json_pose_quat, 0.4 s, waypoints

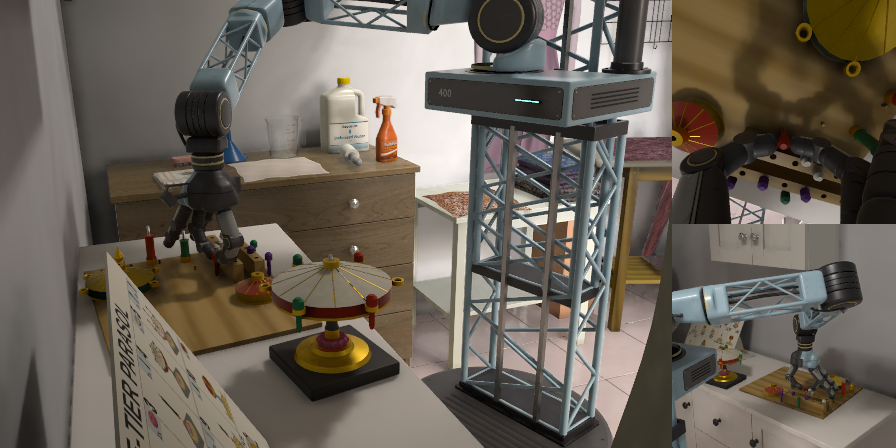R 664 -185 845, 0 1 -100, 9 -100 -1, 14, tips 0 -20 158, 30 125 157, 0 17 160, -30 124 157. Base. Camera 1204 898 1283, -58 -76 -30, -79 61 -2
{"arm": {"position": [0.664, -0.185, 0.845], "rotation": [0.005, -0.999, -0.043, 0.000], "gripper": 0.014, "thumb": [0.000, -0.020, 0.158], "index": [0.030, 0.125, 0.157], "middle": [0.000, 0.017, 0.160], "ring": [-0.030, 0.124, 0.157]}, "base": [0.000, 0.000, 0.000]}

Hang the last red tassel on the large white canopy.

{"arm": {"position": [0.664, -0.185, 0.846], "gripper": 0.000, "thumb": [0.000, -0.019, 0.156], "index": [0.030, 0.123, 0.159], "middle": [0.000, 0.011, 0.158], "ring": [-0.030, 0.120, 0.160]}}
